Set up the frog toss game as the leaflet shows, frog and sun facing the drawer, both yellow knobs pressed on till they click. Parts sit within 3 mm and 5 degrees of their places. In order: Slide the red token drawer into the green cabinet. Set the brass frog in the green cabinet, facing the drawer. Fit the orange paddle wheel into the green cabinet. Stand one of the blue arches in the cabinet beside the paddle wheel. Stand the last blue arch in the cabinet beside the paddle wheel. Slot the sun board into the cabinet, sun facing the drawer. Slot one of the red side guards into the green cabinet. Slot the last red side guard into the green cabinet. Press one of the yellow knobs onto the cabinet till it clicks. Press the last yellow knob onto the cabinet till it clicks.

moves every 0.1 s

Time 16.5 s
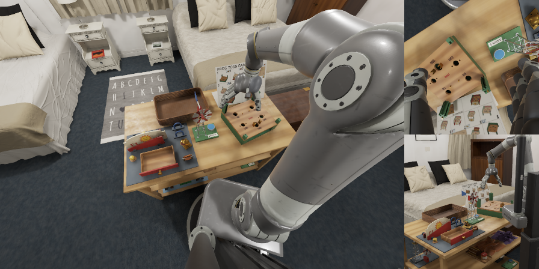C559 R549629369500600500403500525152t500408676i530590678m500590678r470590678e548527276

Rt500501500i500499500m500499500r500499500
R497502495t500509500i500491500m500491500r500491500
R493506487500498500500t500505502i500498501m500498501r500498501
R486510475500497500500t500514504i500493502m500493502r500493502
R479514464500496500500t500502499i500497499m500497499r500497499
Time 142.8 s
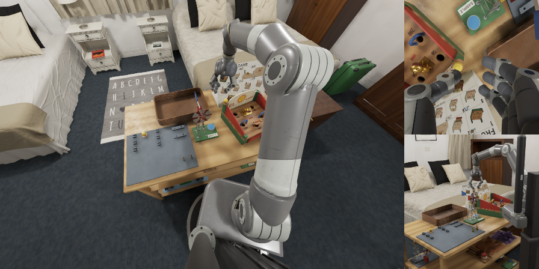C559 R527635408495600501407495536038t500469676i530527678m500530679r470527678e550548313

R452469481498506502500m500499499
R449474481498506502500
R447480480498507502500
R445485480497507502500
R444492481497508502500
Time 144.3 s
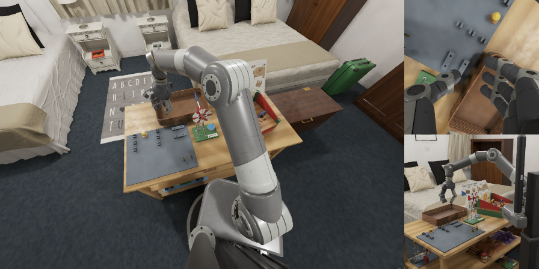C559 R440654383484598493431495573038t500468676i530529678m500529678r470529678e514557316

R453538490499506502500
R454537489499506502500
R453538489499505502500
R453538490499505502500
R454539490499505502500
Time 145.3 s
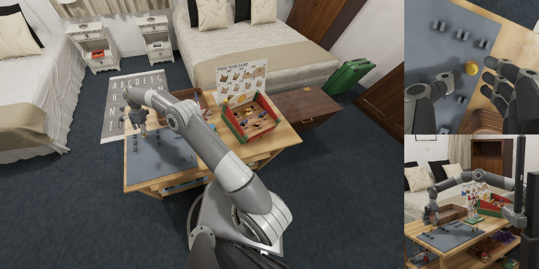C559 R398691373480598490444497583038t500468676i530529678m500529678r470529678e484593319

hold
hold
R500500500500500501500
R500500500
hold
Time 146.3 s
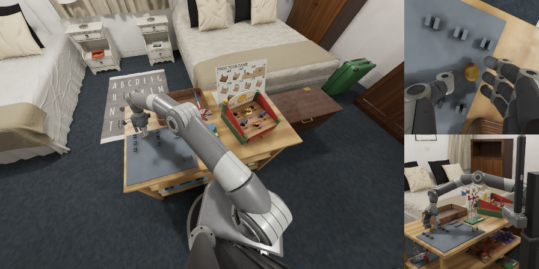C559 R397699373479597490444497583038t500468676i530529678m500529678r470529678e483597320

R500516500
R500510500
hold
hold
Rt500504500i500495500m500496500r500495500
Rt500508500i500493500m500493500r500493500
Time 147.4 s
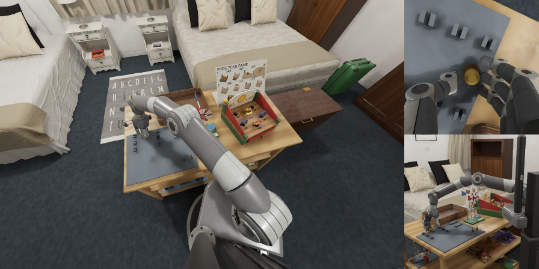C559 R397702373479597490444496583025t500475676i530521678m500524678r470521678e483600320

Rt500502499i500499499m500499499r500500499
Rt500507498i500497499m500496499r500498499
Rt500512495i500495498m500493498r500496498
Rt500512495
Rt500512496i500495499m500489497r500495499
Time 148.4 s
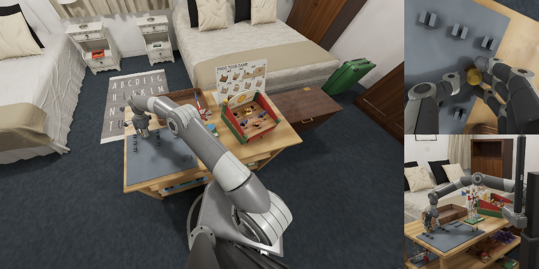C559 R397702373479597490444496583022t500480674i530513676m500526679r470513676e483600320

R505480502500502499500
R514468506500505499500
R523462509499508498500
R530459512498510497500
R533459513498511497500
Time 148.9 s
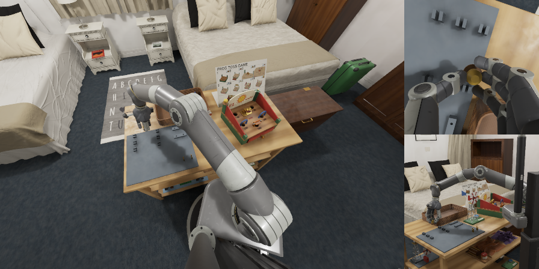C559 R407685377481598492454499589022t500480674i530512676m500526679r470513676e489585320

R535460514499512497500
R536460514498513496500
R536461515498513496500i500499500m500485496r500499500
R536462516499512496500
R536462515499512497500
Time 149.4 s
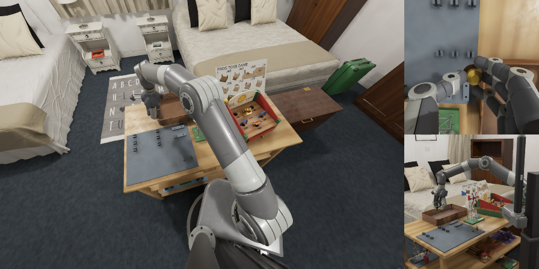C559 R426663385485599494477502597022t500480674i530512676m500526679r470512676e500569317

R537462515499513497500
R538463515499513496500
R538463515499514496500m500484495
R538464515499515496500
R538465516499515496500
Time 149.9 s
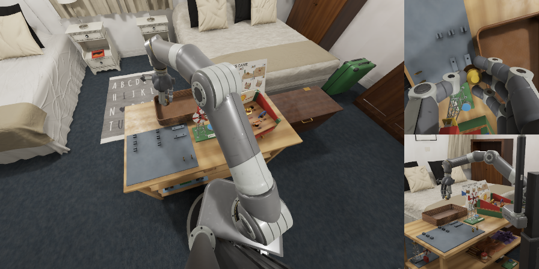C559 R448643393489599496504504600022t500480674i530512676m500526679r470512676e509559314

R539466516499516496500
R541467516499518496500
R542469516500519496500
R544472516501521496500
R545476515501525495500
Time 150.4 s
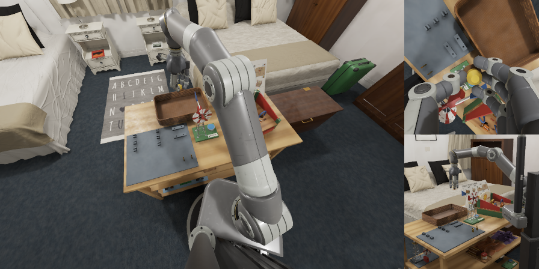C559 R471625402495600499539503592022t500480674i530512676m500526679r470512676e515554313

R546481515501528495500
R548490515502532495500
R549500514503534495500t500508498
R549507514503532495500
R550511515504529496500
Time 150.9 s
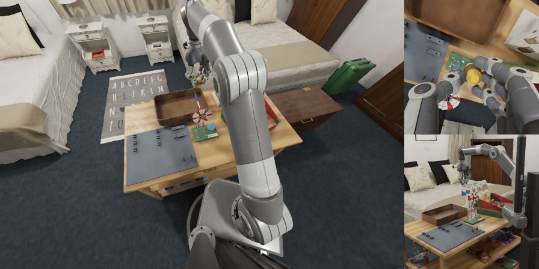C559 R498621410504600503584495553022t500480675i530512676m500525679r470512676e520552313

R550513516504525496500
R550513516504522497500t500508498m500486495
R549514516504520498500t500507498i500501500m500487496r500501500
R550515516504518498500t500506498
R550516516503517498500t500505499i500502501m500488497r500502501
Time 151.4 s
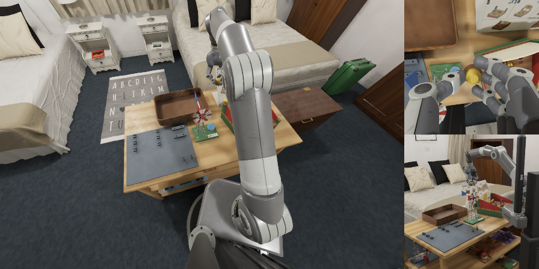C559 R526629419511599507598488513023t500479676i530512676m500525679r470512676e526553316

R549516517503516498500m500489497
R549516517504515498500t500505499m500488496
R549516517504514499500t500505498m500490497r500501500
R550516517504513499500t500504499i500502501m500491498r500502501e520513514
R549516517504513499500t500503499m500493498e520515514
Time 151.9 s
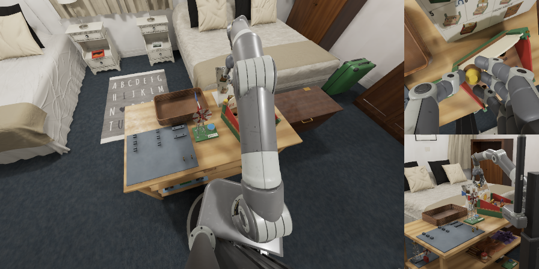C559 R553638429516598509598486484023t500478676i530514677m500524679r470514677e535561325

R549516517504513499500i500503501r500502501e519519515
R548517517504513499500t500503499r500502500
R548517517504513499500t500502499m500494498
R549518517505513499500
R549518517505513499500t500504498m500492498
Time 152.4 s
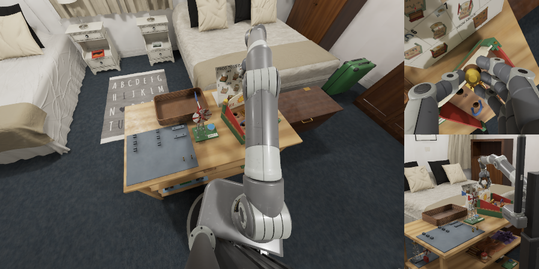C559 R581648438520597511590486458024t500477676i530516678m500524679r470516677e546575334

R546518516504512499500t500508498i500498500m500491498r500498500
R540518515504510499500t500510496i500497499m500490497r500497499
R532517512504508499500t500511496i500496499m500489497r500496499
R520513507503505499500t500509497i500498499m500490497r500498499
R510510504501503500500t500507498m500491497
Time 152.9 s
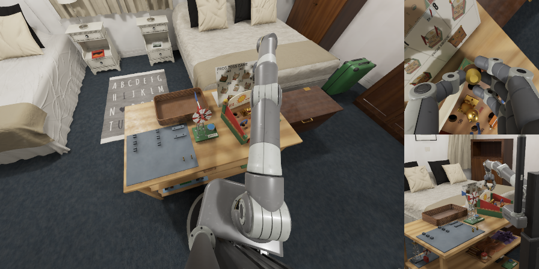C559 R600657445523596513581488442023t500479676i530513677m500525679r470513677e559593340

R503505502t500506498i500501500r500501500
Rt500505498
hold
Rt500505499m500489497
Rt500506498
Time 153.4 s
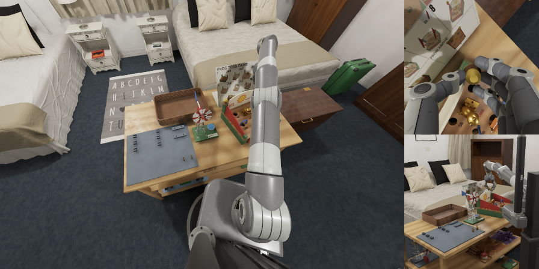C559 R601659445523596513580488441023t500478676i530514677m500525679r470514676e561596341

Rt500508498i500499500m500488497r500499500
R500502499501500501500m500489497
R501505499502500503500t500508498
R501507499502500503500t500506498i500501500m500490497r500501500
R501509499t500504498m500491497
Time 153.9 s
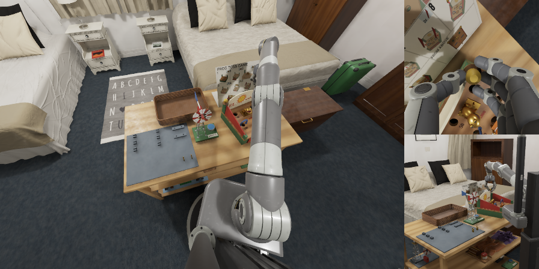C559 R602661445520597515580492441023t500479676i530513677m500525679r470513676e560593340

R500509500501500502500t500503499i500503501m500492498r500502501
R500510500501500503500t500502499m500493498r500502501
R501510500501500503500t500504498i500501500m500491497
R501512500t500505499m500490497r500501500
R500513500500500501500t500506498i500499499r500499499
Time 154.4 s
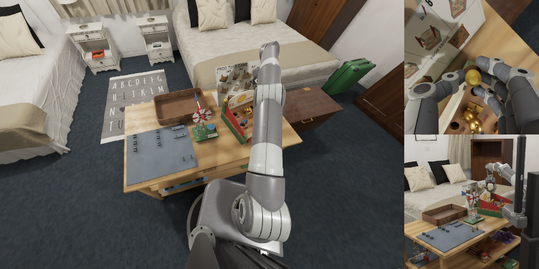C559 R602665445517597516581496441023t500478676i530515677m500524678r470516677e561592340

R500516500500500501500t500509497i500498499m500489497r500497499
R500517500t500512496i500496499m500488497r500496499
R500517500t500514495m500489498r500496499
R500514500t500514495m500488498
R500509500
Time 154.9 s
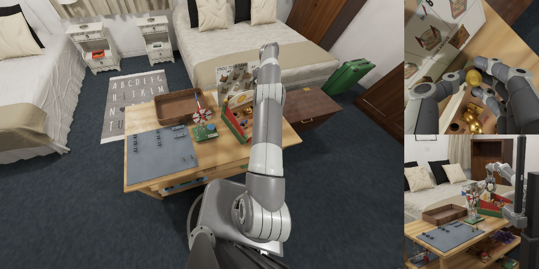C559 R602666446517597517581496441023t500480675i530511676m500525678r470511676e561592340

R500504500
R501500499
R501499499t500510496i500501500m500488498r500501500
R501499499t500509497m500489498
R501499499t500508497i500502501r500502501
Rt500507498i500502501m500490498r500502501
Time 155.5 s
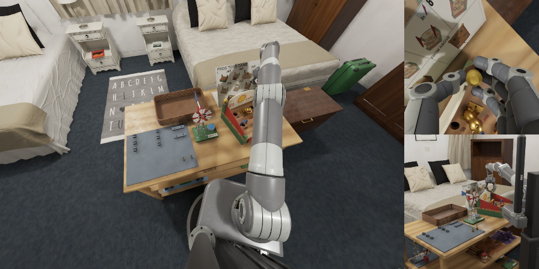C559 R601665445516597516581496441022t500479676i530512676m500525679r470512676e561592339

Rt500506498i500502501m500491498r500502501
Rt500503499i500501500m500496499r500501500
R500500500t500501500i500499499m500501500r500499499
R500494500t500499500i500500499m500502500r500500499
R500484500t500501500i500499500m500499500r500499500
R500476498t500500499i500501500m500500499r500501500
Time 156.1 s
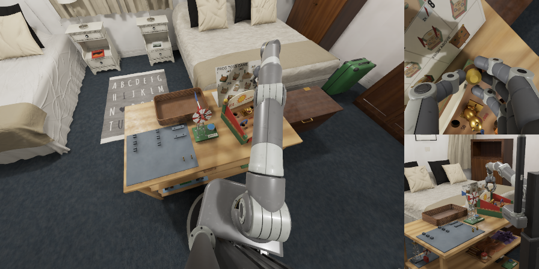C559 R601662445516597516581497441026t500478676i530513676m500527679r470513676e561591339

R500475494499500501500t500497499i500503500m500502499r500503500
R497473486498500502500t500488499i500516501m500511499r500516501
R495470474496500504500t500480500i500523502m500518500r500523502
R492465462494500506500t500474500i500529502m500524500r500529502
R491463455493500507500t500472500i500531501m500526500r500531501
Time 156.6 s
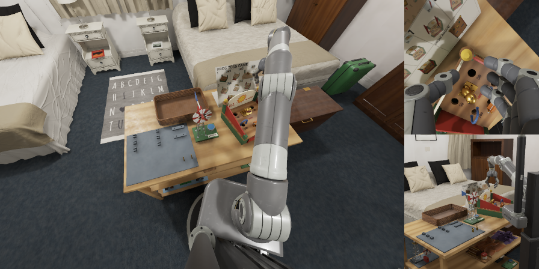C559 R599646434511599511581498441057t500462676i530534678m500542678r470533678e559575333

R490467455492500507500t500470500i500531500m500527499r500532500
R490472459493500506500i500523500m500518500
R493483469494500505500m500507500
R496493479495500503500
R498500489496499502500
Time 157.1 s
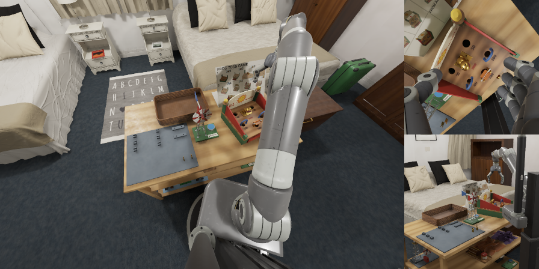C559 R595633415501600502581500441110t500433676i530565678m500567678r470565678e557559322

R499501496
hold
hold
hold
hold
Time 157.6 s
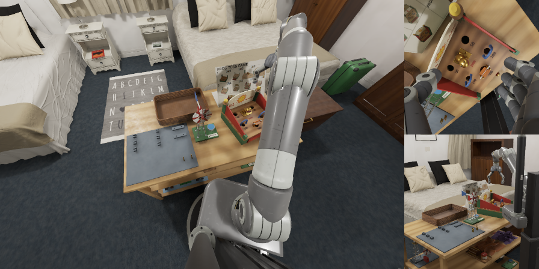C559 R595634413500600500581500442110t500433676i530565678m500566679r470565678e557559322

hold
hold
hold
hold
hold
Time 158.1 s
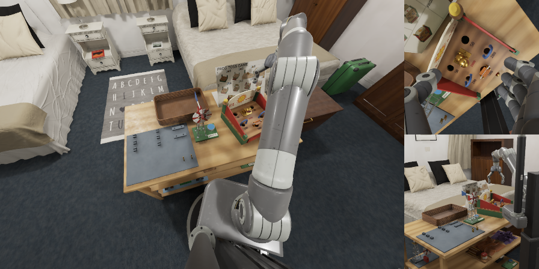C559 R595634413500600500581500442110t500433676i530565678m500566679r470565678e557559322

done
